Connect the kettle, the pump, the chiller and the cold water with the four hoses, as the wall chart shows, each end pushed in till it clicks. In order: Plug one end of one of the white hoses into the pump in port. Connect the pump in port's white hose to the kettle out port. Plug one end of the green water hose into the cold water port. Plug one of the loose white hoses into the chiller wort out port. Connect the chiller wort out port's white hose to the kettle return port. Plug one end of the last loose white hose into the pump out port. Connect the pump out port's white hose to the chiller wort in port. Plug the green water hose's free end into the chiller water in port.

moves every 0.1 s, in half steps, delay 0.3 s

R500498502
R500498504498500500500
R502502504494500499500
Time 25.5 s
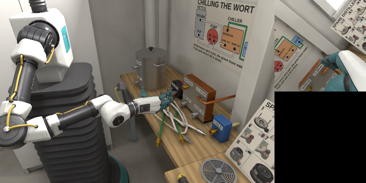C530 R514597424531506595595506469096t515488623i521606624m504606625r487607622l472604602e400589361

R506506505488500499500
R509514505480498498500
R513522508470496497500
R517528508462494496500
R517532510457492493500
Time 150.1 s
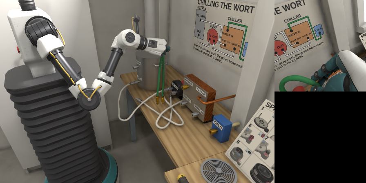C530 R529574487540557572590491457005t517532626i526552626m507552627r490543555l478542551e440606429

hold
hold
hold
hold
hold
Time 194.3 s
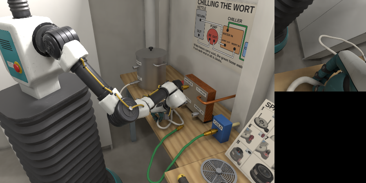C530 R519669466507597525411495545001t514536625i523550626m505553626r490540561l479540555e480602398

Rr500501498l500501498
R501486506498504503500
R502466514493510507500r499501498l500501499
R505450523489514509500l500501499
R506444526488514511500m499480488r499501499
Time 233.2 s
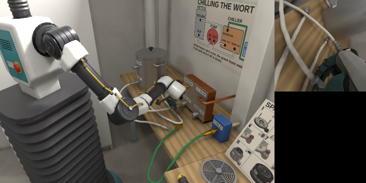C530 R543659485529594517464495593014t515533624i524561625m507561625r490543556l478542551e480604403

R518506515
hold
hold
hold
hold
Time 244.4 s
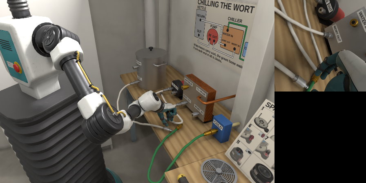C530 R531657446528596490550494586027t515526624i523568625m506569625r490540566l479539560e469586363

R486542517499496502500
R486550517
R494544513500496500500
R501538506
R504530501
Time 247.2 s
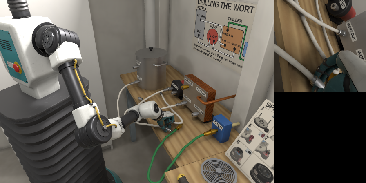C530 R529669449527596491548495588014t515533624i523561625m506561625r491541558l479541553e458601372

R475442532503500492500
R477444533503500492500r500501499
R479452529505500493500
R483462525505500493500
R490480515
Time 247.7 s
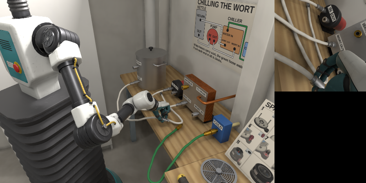C530 R524655455533594494547489587014t515533624i523561625m506561625r490542556l478542551e458599369

hold
hold
hold
hold
R499496504
hold
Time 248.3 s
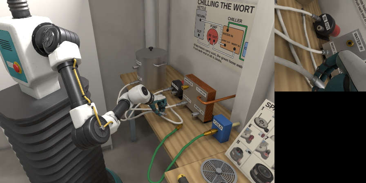C530 R522650458536593496547486587014t515533624i523561625m506561625r490542556l478542551e456600369

R499498504
hold
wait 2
B499503499
B496513498
B493525496
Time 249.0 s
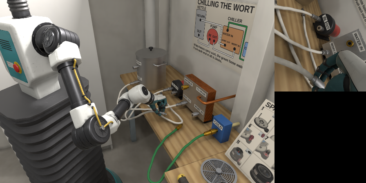C530 R522650459536593496547486587014t515533624i523561625m506561625r490542556l478542551e456601370

B489536494
B487543492
B487546492
B488543493
B490534494
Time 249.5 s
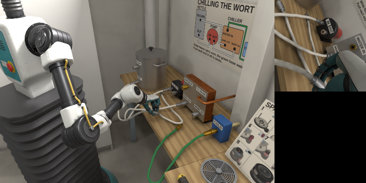C530 R508650461535593495548486586014t515533624i523561625m506561625r490542556l478542551e440601374

B493522496
hold
hold
B500500500
hold
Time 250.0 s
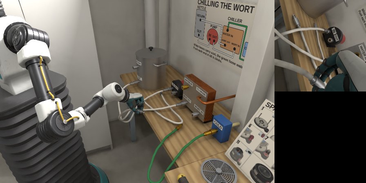C530 R493650464536593494550486586014t514533624i523561625m506561625r490542556l478542551e425600377

hold
hold
hold
hold
R497494527501492498500
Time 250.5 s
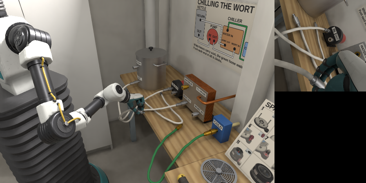C530 R493650464535593494550486586014t514533624i523561625m506561625r490542556l478542551e425601377

R488488554503482499500
R481482576504476498500
R481482581504474498500
R480480585506472499500
R481480583506472499500t505526490r500501500
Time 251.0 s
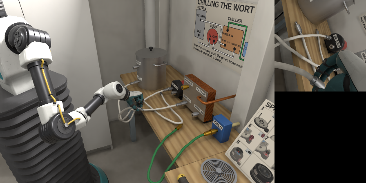C530 R492648473537593500540484590014t514533624i523561625m506562625r490542556l478542551e422607385

R481482583506474499500
R481484583506474499500
R480482582508474498500
R481482581511476498500
R482482582511476498500
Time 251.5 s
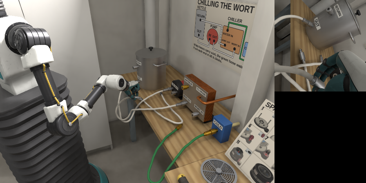C530 R486643498537592515514479597014t514532624i524561625m506562625r490543556l478542551e418618405

R482484582511476498500
R480482582511476498500
R480482582513478499500
R478480581511476502500
R478480581508476503500
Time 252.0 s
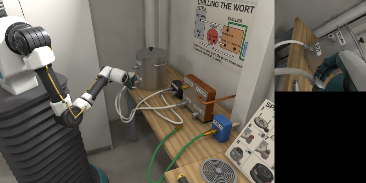C530 R482640518534589530495470595014t514532624i524561625m506562625r490543556l478542551e417621424

R476478580507476504500
R475476579504476505500
R473474578500474507500
R472474580497474508500
R476474577497474508500
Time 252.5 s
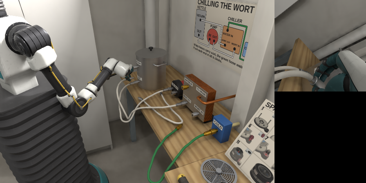C530 R476635539524588542475464590014t514532624i524561625m506562626r490543556l478542551e419619443

R483478570496476507500
R503488554497484505500
R518496538498492503500
R516498520
R504496505
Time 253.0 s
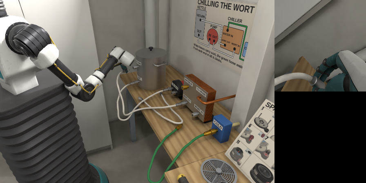C530 R472630559509590543458465584014t514532624i524560625m506562626r490543556l478542551e426611463

Rt506526490m499486493
hold
hold
hold
hold
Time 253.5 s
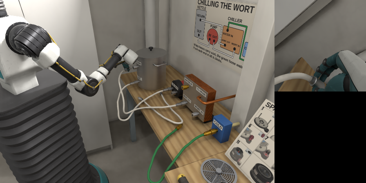C530 R474631561508590542458465583014t515532624i524560625m505561625r490543556l478542551e429609465

R497496498
hold
hold
Rt504527489m500489495
hold
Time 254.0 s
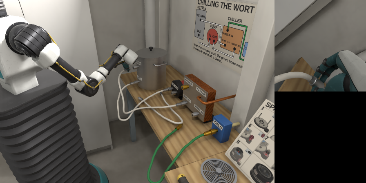C530 R474631561508590542458465583013t516532624i524561625m505560624r490543556l478542551e429609465

hold
hold
hold
hold
hold
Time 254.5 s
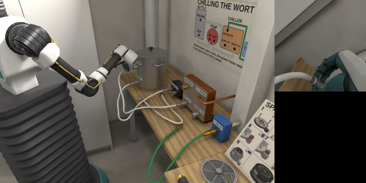C530 R474631561508590542458465584013t515533624i524561625m505560625r490543556l478542551e429609465

hold
hold
Rt504526490
hold
hold
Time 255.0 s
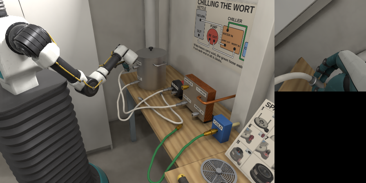C530 R474631561508590542458465584013t515533624i524561625m505561625r490543556l478542551e429609465

hold
Rt501513494i499493498m500494498
hold
Rt498492505i501501502m501503504r500497510l501497509
Rt499493505i501500502m501502504
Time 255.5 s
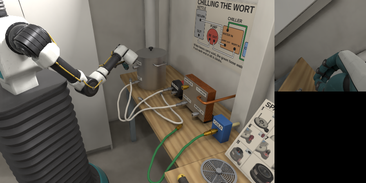C530 R474631561508590542458465584000t517548620i523555623m505552621r490543556l478542551e429609465

Rt499496503i500499501m501501503
Rt500501501i500496500m500497501
Rt500502500m500499500 B501500503
Rt501512496i499494498m500495497r500500498l500501498 B503500516
Rt502522490i497490496m499490494r500500497l501500497 B506501533
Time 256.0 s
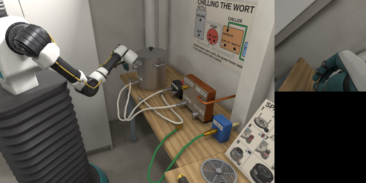C530 R474631561508590542458465584000t515542624i524554625m506552626r490540566l479538560e429609465

Rt503526487i497488494m499488493r500500497l501500497 B508501545
Ri497489495r500500497l501500497 B508501544
Rt503523489r500500497 B506501532
Rr500500497l500500498
Rr500500497l500500498
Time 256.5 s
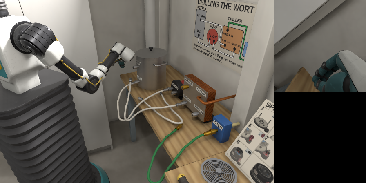C530 R462631576503590543449465578000t516546623i524552625m508551624r490540562l479539556e428609476

Rl500500498
Rr500501497l500501498
Rl500501498
hold
Rr499501499l500501499
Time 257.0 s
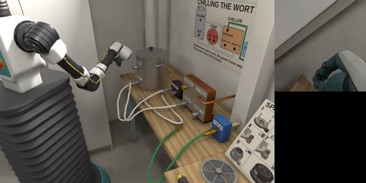C530 R459630578503590543447465577000t516546623i523553625m508551624r490540558l479539553e428609477

hold
Rr500502499l500501499
Rl500501499
hold
R500498497497496497500t501517492i499492496m497493496r500500501l500500501
R502500494494488492500t500499498i500504499m498504499l501499503
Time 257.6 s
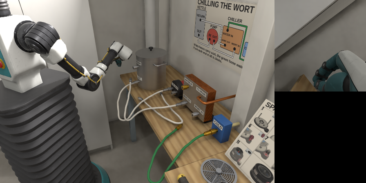C530 R460631579502590543447465577000t516546623i523553625m508551624r490542556l478541551e428609478

R505502491491484486500t499482501i502514501m500514501r500498505l501498507
R506502490489482485500t499478502i501513501m500514501r500498508l500499504
R505504488489480485500t499481502i500512501m500514502
R506502490490480484500r500500504l500500502
R505504488490480484500r500500502
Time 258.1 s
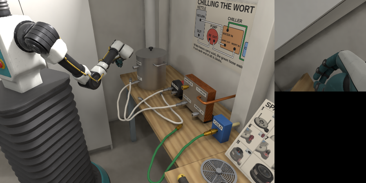C530 R461632577505592538437474573015t515533624i524564626m507562625r490541561l479540556e430607480

R504502490492480485500
R505504488492480485500l500500501
R506504490493480483500l500500501
R506504490493480483500
R505504488493480483500l501499501
